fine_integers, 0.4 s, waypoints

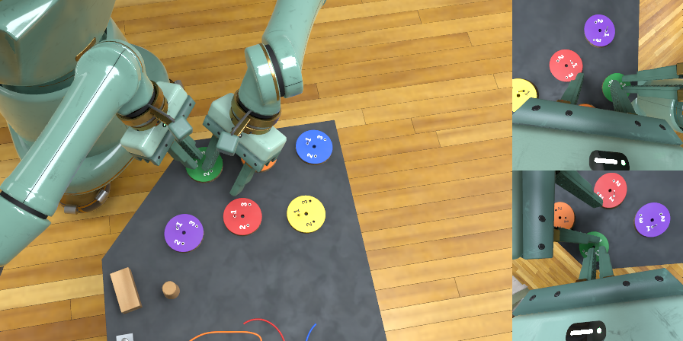R 537 -103 36, 44 8 -89, 17 -99 -1, 8. L 594 -96 33, -6 -50 -86, -99 12 1, 50. Camera 810 -320 849, -20 30 -93, 81 58 1
53653,-10299,3611,-29995,-2531,-7116,751,59422,-9625,3312,17966,-20153,4817,4970

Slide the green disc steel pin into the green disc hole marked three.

53758,-10242,2642,-29993,-2534,-7110,876,59433,-9680,1124,17958,-20155,4831,4970
